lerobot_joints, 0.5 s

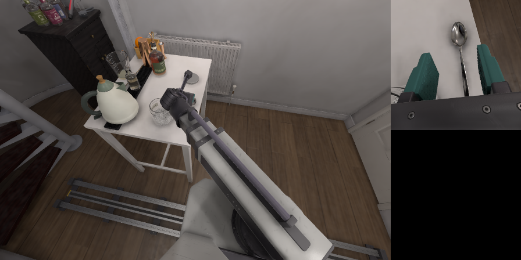R joints -47 35 35 -44 -63 -115, 508 329 1043, 76 -9 -64, -11 -99 0, 50. Torso joints 691. Base. Camera 22 184 1556, 51 11 -85, 21 -98 0
{"j1.pos": -47.2, "j2.pos": 34.8, "j3.pos": 34.8, "j4.pos": -43.7, "j5.pos": -63.0, "j6.pos": -115.3, "grip.pos": 53, "t1.pos": 690.5, "forward.pos": 0.0, "left.pos": 0.0, "turn_left.pos": 0.0}

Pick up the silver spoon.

{"j1.pos": -47.2, "j2.pos": 34.8, "j3.pos": 34.9, "j4.pos": -43.6, "j5.pos": -63.1, "j6.pos": -115.4, "grip.pos": 53, "t1.pos": 633.5, "forward.pos": 0.0, "left.pos": 0.0, "turn_left.pos": 0.0}
